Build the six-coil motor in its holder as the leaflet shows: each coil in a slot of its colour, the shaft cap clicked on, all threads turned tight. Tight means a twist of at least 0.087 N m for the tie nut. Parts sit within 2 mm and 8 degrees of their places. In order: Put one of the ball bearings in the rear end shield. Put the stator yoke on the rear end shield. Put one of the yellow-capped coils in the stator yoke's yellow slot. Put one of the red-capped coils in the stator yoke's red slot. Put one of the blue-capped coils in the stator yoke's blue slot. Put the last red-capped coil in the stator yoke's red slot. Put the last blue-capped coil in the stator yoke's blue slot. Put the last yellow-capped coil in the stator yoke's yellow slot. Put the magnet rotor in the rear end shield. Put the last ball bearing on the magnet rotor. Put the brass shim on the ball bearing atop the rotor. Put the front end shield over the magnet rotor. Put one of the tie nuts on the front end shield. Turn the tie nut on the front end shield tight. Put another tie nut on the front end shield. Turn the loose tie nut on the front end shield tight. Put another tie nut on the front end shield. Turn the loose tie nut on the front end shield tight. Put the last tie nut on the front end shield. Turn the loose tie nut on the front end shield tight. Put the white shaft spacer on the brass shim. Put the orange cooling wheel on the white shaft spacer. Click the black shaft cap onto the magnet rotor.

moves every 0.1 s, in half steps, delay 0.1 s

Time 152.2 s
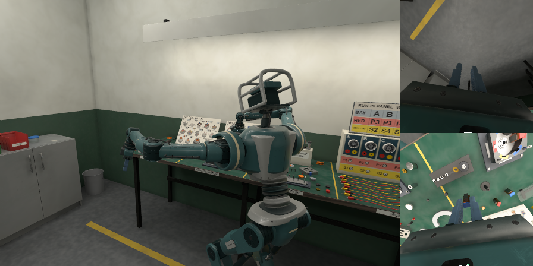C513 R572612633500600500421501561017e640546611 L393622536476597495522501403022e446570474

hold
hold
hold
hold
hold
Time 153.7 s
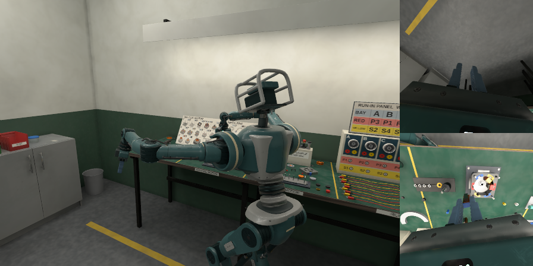C513 R540612628500600500402500519017e613547615 L388622528476597494527501404022e445570470

R439510486502466501500
R459530492499478502500
R480550496499490502500
R494552498
R498542499
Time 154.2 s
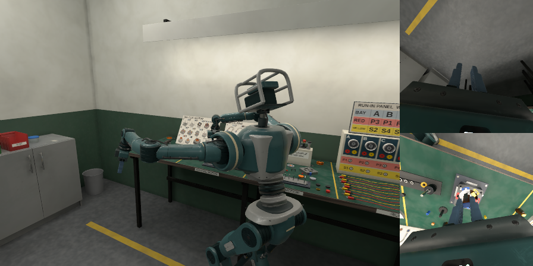C513 R528618625500600500400500496017e601551615 L388622528476597494527501404022e445570470

R500522500
R500508500
hold
hold
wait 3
R503510503
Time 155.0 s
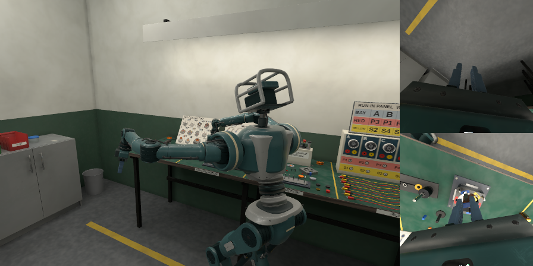C513 R527624625500600500400500496017e600554615 L388622528476597494527501404022e445570470

R507522506
R507526506
R503522503
R500516500
R500512500
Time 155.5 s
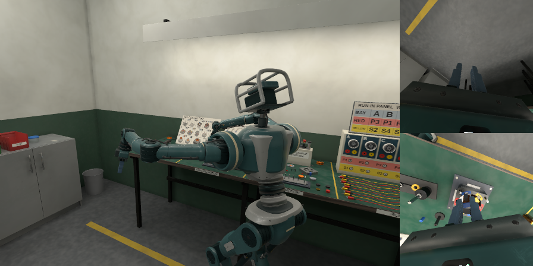C513 R528629626500600500400500496017e601556616 L388622528476597494527501404022e445570470

hold
R500502500
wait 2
R500510500
R500522500
R500528500
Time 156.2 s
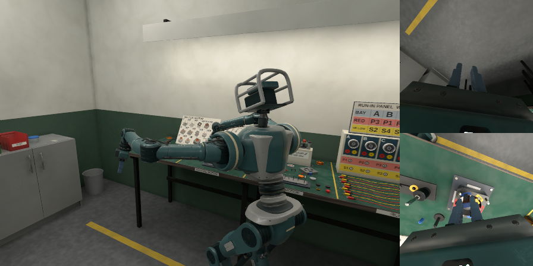C513 R528630626500600500400500496017e600557616 L388622528476597494527501404022e445570470

R500526500
R500520500
R500512500
R500506500
hold
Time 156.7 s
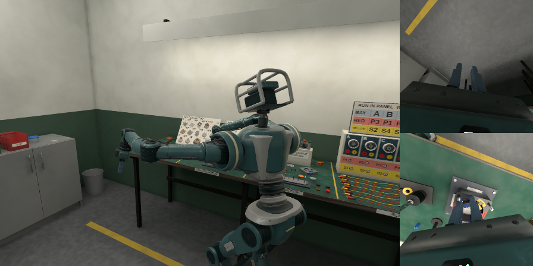C513 R528636626500600500400500496017e600560616 L388622528476597494527501404022e445570470

hold
R500502500500500500510
R500502500500500500505
hold
hold
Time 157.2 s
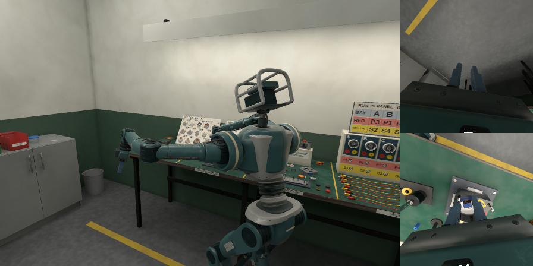C513 R528637626500600500400500496027e599561616 L388622528476597494527501404022e445570470

hold
hold
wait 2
R502492501
R502480501e501480496
R500460500e504472495
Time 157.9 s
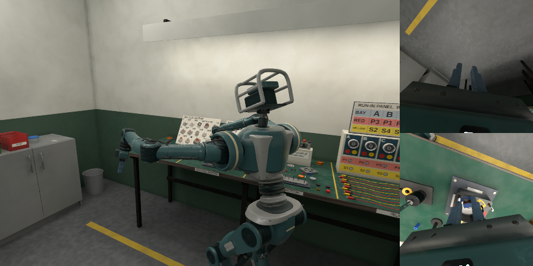C513 R528636626500600500400500496022e600560616 L388622528476597494527501404022e445570470

R498442499
R500438500
R500446500
R500462500
hold
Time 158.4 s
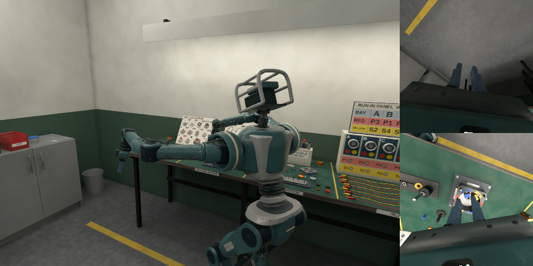C513 R528623626499600500400499496022e601553615 L388622528476597494527501404022e445570470

hold
hold
hold
R506500508500516500500
R514500517500530500503
R519500522500538500500
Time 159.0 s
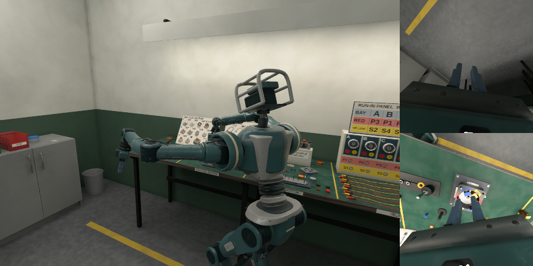C513 R528621626500600500400500496022e602552615 L388622528476597494527501404022e445570470

R519500522500538500500
R518500524500538500500
R518500524500538500500
R519500522500538500500
R520500523500538500500
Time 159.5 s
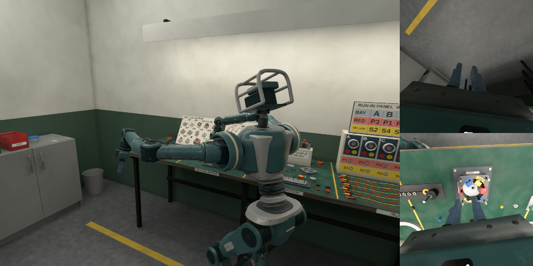C513 R533621632500600500406500534025e605552616 L388622528476597494527501404022e445570470

R519500522500538500500
R519500522499538502503e510494501
R518500524499538502500e511490499
R518500524500540500500e511494499
R519500522500540500500
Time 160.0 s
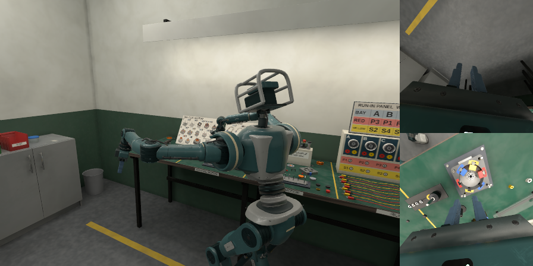C513 R538621638500600500421499561028e609551616 L388622528476597494527501404022e445570470

R519500522500538500500
R519500522500538500500
R519500522500538500500
R519500522500538500500
R519500522500538500503
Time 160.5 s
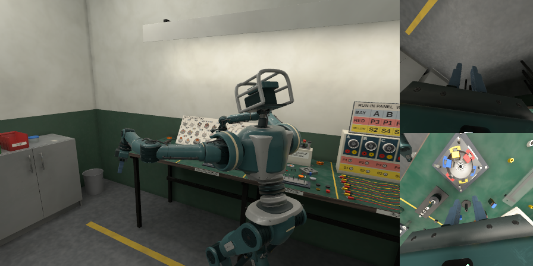C513 R543621644500600501451500587028e611551616 L388622528476597494527501404022e445570470

R519500522500538500500
R518500524500538500500
R518500524499538502500
R519502522499538502500
R520502523500538500500
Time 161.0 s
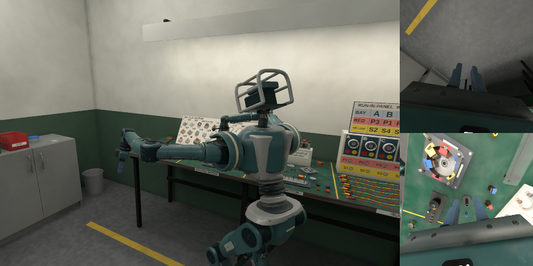C513 R548621650500600500484500599031e614551617 L388622528476597494527501404022e445570470

R519500522500538500500
R518500524500538500500e502494499
R518500524500538500500
R517500522500538500500
R519500522500538500500
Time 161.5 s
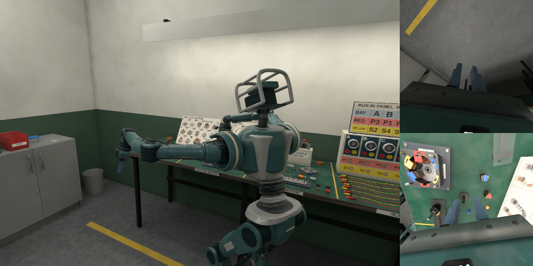C513 R553621656500600500519500598031e615551617 L388622528476597494527501404022e445570470

R519500522500538500500
R519500522500538500500
R519500522500538500500e508512502
R518500524500538500500e508514502
R519500522499538502500
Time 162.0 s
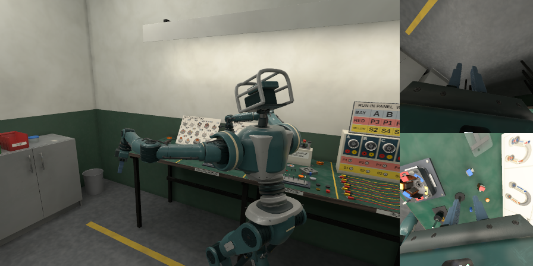C513 R558621662500600500552500585031e616552617 L388622528476597494527501404022e445570470

R519500522499538502500
R519500522500538500500
R519502522500538500500
R515504521500538500500
R513510519500536500500
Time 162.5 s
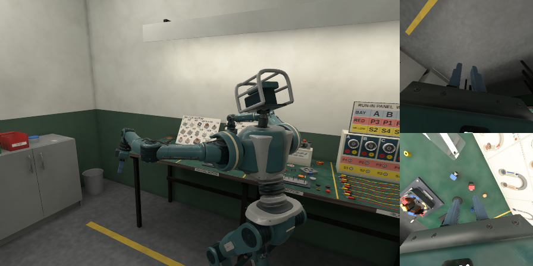C513 R563622668500600500578500562031e617554617 L388622528476597494527501404022e445570470

R511530514500524500500
R508550509
R505552506
R501542502
R498524499
